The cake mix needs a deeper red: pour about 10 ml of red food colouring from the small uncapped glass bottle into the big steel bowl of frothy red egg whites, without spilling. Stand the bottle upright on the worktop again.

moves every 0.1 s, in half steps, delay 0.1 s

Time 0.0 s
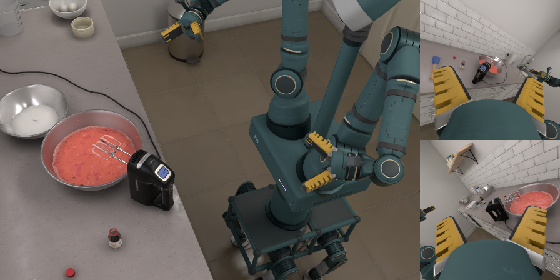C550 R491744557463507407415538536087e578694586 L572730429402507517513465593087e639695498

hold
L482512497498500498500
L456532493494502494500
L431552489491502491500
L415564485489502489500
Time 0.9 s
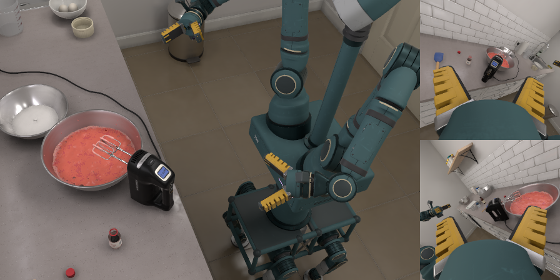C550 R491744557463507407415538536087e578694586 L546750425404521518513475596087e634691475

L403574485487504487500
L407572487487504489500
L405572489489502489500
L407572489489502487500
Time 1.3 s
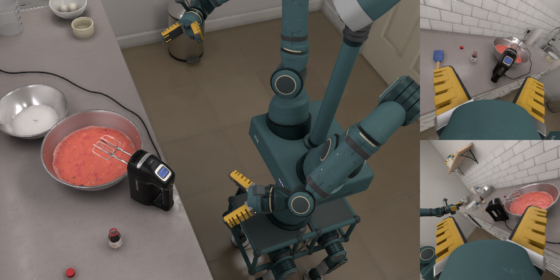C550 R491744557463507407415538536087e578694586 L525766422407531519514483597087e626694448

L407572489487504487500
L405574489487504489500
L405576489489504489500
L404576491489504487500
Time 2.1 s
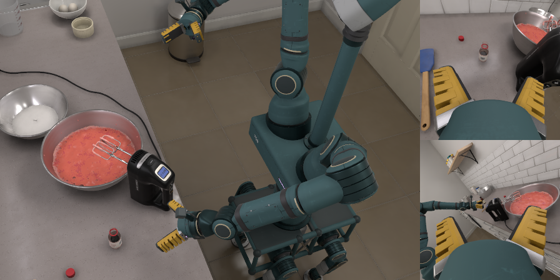C550 R491744557463507407415538536087e578694586 L484798419415549519520496598087e595721410

L422566502493504491500
L440552503494502494500e443556490
L462532501496500498500e462534499
L484512499e484512503
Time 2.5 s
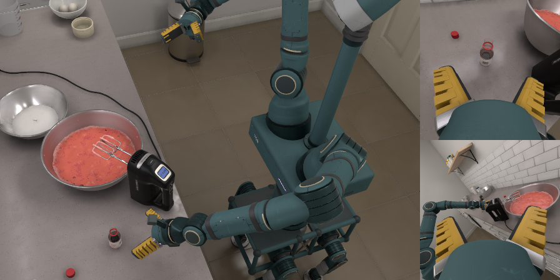C550 R491744557463507407415538536087e578694586 L469811420418554519523499597087e579736405

L496500498498500500500
hold
hold
L498502500
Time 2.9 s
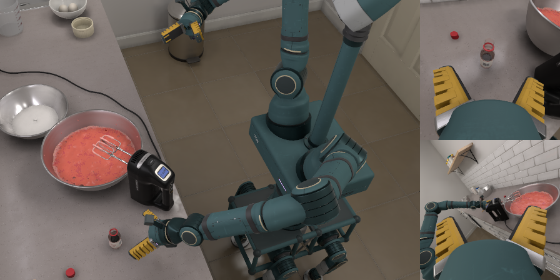C550 R491744557463507407415538536087e578695586 L467811420418555519523500597087e577738405

L484510501
L466520501500500500490
L450530504e467560487
L442534504500498500479e467578481
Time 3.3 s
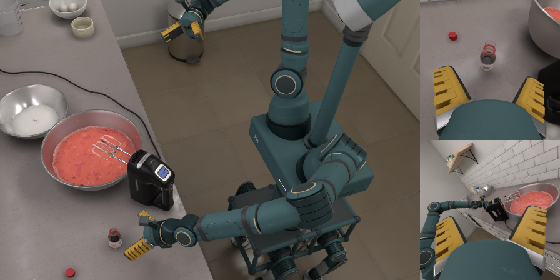C550 R491744557463507407415538536087e578695586 L462814420418555519523500597087e575741405

L446532504e469578486
L454526504500500500469e472566494
L463522505e476550500
L474516504e482534503
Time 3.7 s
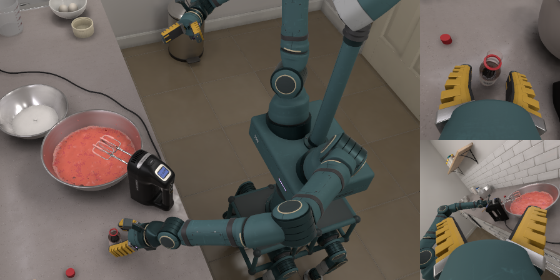C550 R491744557463507407415538536087e578694587 L452821422419555519522500597057e568757402

L486508501
L496502500
hold
L500500500500500500460
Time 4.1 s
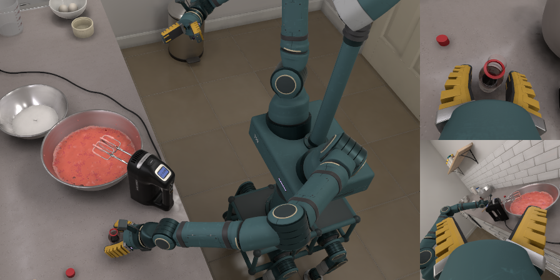C550 R491744557463507407415538536087e578694587 L449823422418555519522500597057e566762402

L500500500500500500460
L500500500500500500460
hold
L500500500
L500500500500500500461
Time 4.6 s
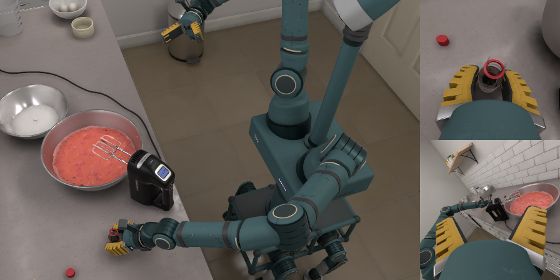C550 R491744557464507407415538536087e578694587 L449823422418555519522500597034e566762402

hold
hold
hold
hold
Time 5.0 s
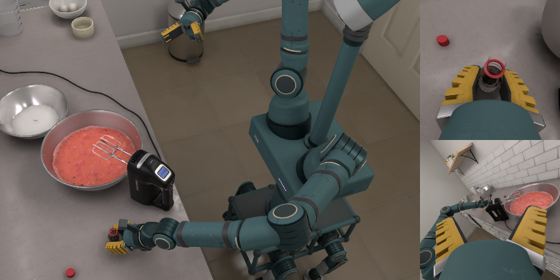C550 R491744557464507407415538536087e578694587 L449823422418555519522500597033e566762402

L498468502
L496434506
L493406517502498500500
L488396529506498498500
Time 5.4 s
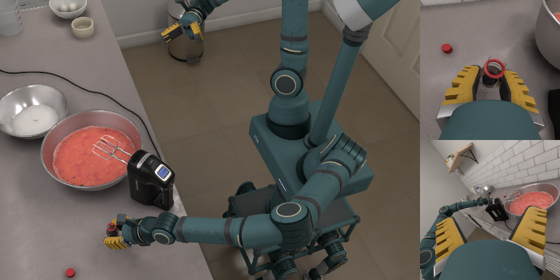C550 R491744557464507407415538536087e578694587 L448813423418555519522500598033e567760402

L481396543508498497500
L476404552510496497500
L469410566512494497500
L466420574512494495500
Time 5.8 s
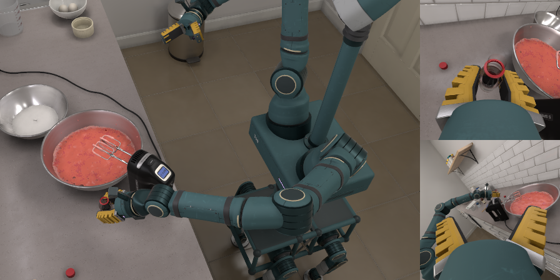C550 R491744557464507407415538536087e578694587 L444792432419555520519493598033e566750406

L462428583514492495500
L459438587514490495500
L459444593516490495500
L459452595516490495500
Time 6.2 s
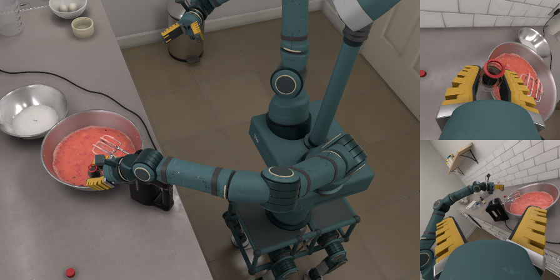C550 R491744557463507407415538536087e578694587 L435777451420556521513481597033e557743417

L460462597521488494500
L464472604525486492500
L468484608529482490500
L474496608531478488500
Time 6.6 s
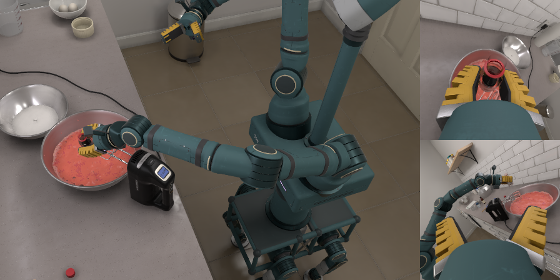C550 R491744557463507407415538536087e578694586 L427769473421557523502465593033e547741433

L481508613535476489500
L487522611539474487500
L494534604541470485500
L502546604545468485500
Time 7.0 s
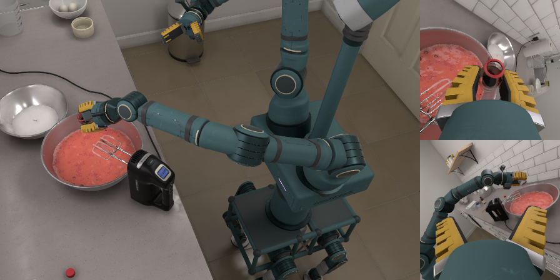C550 R491744557463507407415538536087e578694586 L423772497422558525481441579033e540741449

L506554599545468485500
L511558587543470485500
L512554573537474487500e494500556
L510542553527480490500e497500544
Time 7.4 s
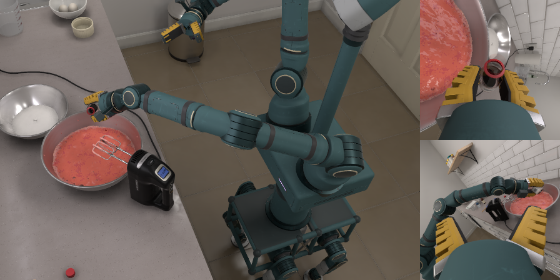C550 R491744557463507407415538536087e578694587 L425784517423558526459423549033e536742463

L506520527515490493500e498500522
hold
hold
hold
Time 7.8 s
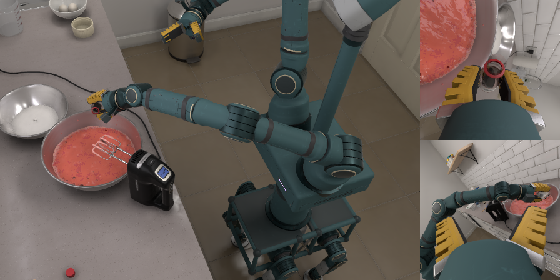C550 R491744557464507407415538536087e578694586 L426788522424559526453421539033e535742469

L496492504518486495500
L490486505535472489500
L488482505545466483500
L488480503547464484500
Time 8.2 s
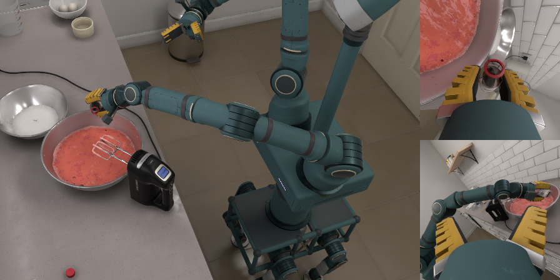C550 R491744557464507407415538536087e578694587 L424786523423559526444419518033e535742470

L488482499543466485500
L488484499537472489500
L490490497527478490500
L494494498517486493500
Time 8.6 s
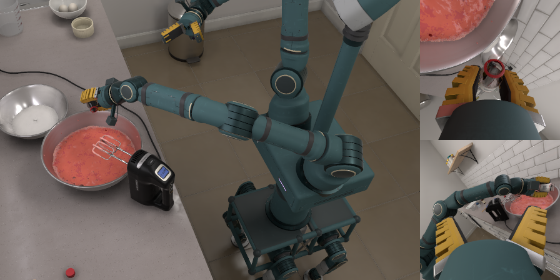C550 R491744557463507407415538536087e578694587 L422783523423559526436426480033e534744473

hold
L500498500504498500500
hold
hold
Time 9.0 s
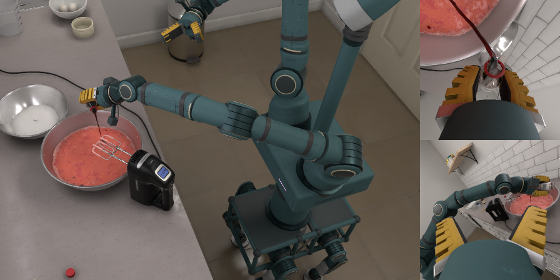C550 R491744557464507407415538536087e578694587 L421782523423559526436429472033e534744473

hold
hold
hold
hold
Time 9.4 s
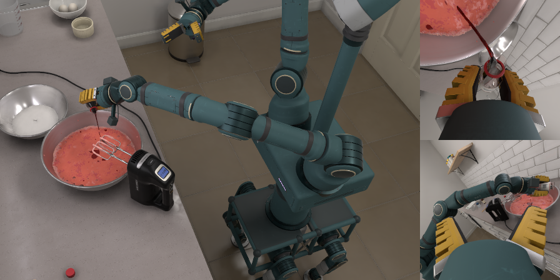C550 R491744557464507407415538536087e578694587 L421782522423559526436428472032e534744473

hold
hold
hold
hold
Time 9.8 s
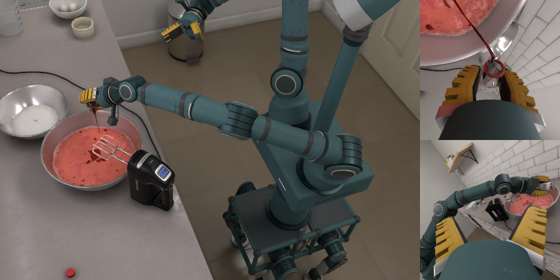C550 R491744557464507407415538536087e578694587 L421782522423559526436428472032e534744473

hold
hold
hold
hold
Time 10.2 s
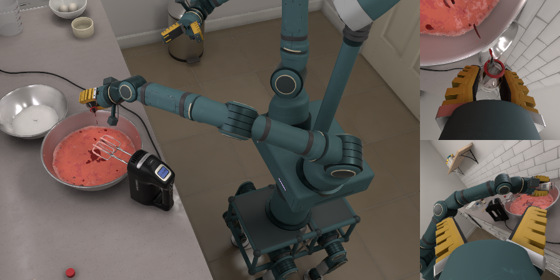C550 R491744557464507407415538536087e578694587 L421782522423559526436428472032e534744473

hold
hold
L508510503473520508500
L518520503446542518500
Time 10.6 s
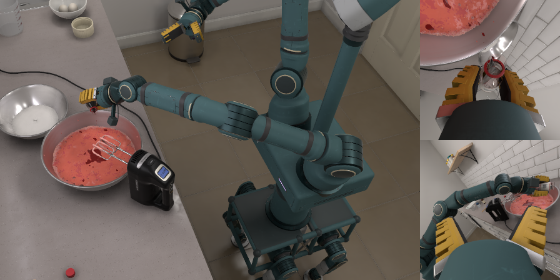C550 R491744557464507407415538536087e578694587 L421782522423559526436427475032e534744473

L520526500436550523500
L517520489436550523500
L507494466440544520500
L496462442446538518500
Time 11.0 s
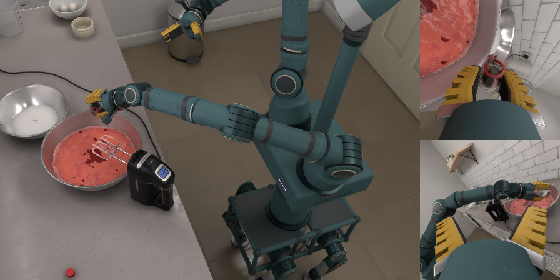C550 R491744557464507407415538536087e578694587 L425787521423559526450420533032e535742469

L492444417451536516500
L491442407455534517500
L494446397455532517500
L500456396457530515500
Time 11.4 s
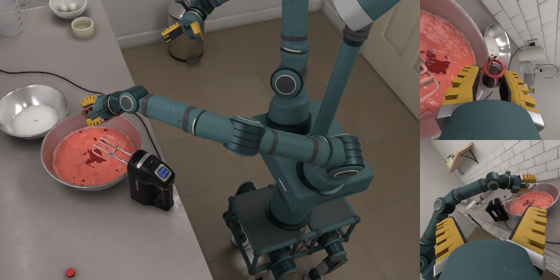C550 R491744557464507407415538536087e578694587 L423775503422558525474435571032e537741457

L508468392459528515500
L515478389459528515500
L521494387463526513500
L526506390467522512500
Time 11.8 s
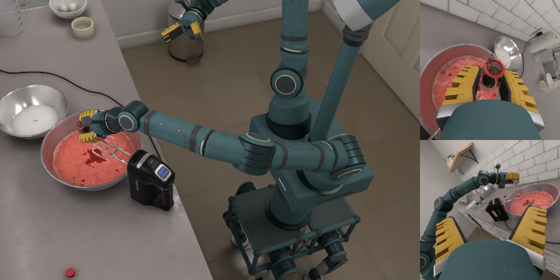C550 R491744557464507407415538536087e578694587 L426769479421557523497459591032e543741442

L532520392471518510500
L538530397477514508500
L540540401481512507500
L541548405484510505500
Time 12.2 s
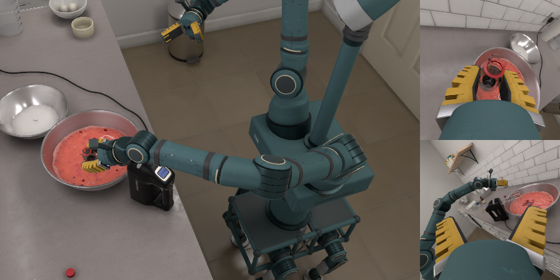C550 R491744557464507407415538536087e578694587 L433774456420556522511478597032e552741425

L541558409484508505500
L538562417486508505500
L538574419486508505500
L534582426488508505500
